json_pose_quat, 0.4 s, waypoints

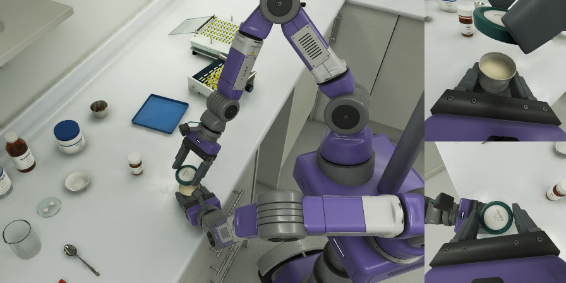R 458 -243 121, 58 28 -77, 43 -90 0, 71. L 454 -244 21, 17 -92 -34, -98 -18 0, 61. Camera 598 475 1061, -19 -64 -74, -95 30 -1
{"right": {"position": [0.458, -0.243, 0.121], "rotation": [0.075, -0.917, -0.209, -0.332], "gripper": 0.071}, "left": {"position": [0.454, -0.244, 0.021], "rotation": [0.367, 0.630, -0.522, 0.441], "gripper": 0.061}}

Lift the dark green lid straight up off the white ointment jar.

{"right": {"position": [0.460, -0.320, 0.129], "rotation": [0.048, -0.931, -0.135, -0.336], "gripper": 0.061}, "left": {"position": [0.454, -0.243, 0.020], "rotation": [0.364, 0.631, -0.525, 0.440], "gripper": 0.094}}
